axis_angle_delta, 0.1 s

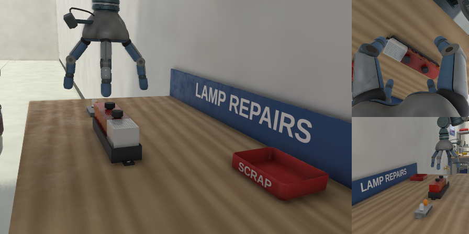R 441 -110 1015, 0 0 -100, 16 99 0, 153, tips 0 -86 158, 86 0 158, 0 86 158, -86 0 158. Base. Camera 340 -815 1130, 36 90 -27, 93 -36 5

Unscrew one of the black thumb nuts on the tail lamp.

position: 1.3 2.3 -0.4; rotation: 0.00 0.00 -1.00 17.9; gripper: 13.6; thumb: 0.0 1.1 -0.1; index: -1.0 0.0 -0.1; middle: 0.0 -1.0 -0.1; ring: 1.0 0.0 -0.1
